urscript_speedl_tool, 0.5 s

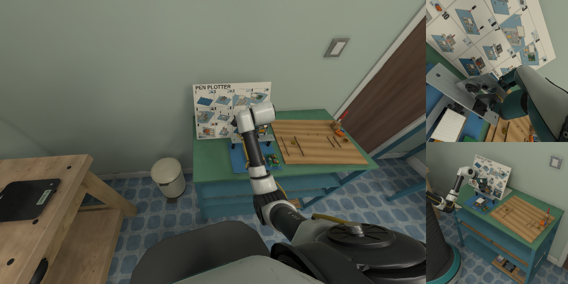R 214 505 515, 32 94 5, -8 -3 100, 6, tips 14 36 124, 23 57 125, 6 57 125, -10 43 56, -22 42 51. Base. Head -15 48. Camera 655, 0 76 65, 100 -1 0

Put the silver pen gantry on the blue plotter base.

speedl(in_tool([0.004, -0.001, 0.007, 0.00, 0.00, 0.00]), a=5)
rq_move(255)
set_thumb([0.003, 0.000, -0.002])
set_index([0.000, 0.000, 0.000])
set_middle([0.000, 0.000, 0.000])
set_ring([0.000, 0.000, 0.000])
set_little([0.000, 0.000, 0.000])
set_base([0.000, 0.000, 0.000])
set_head([0.00, 0.00])
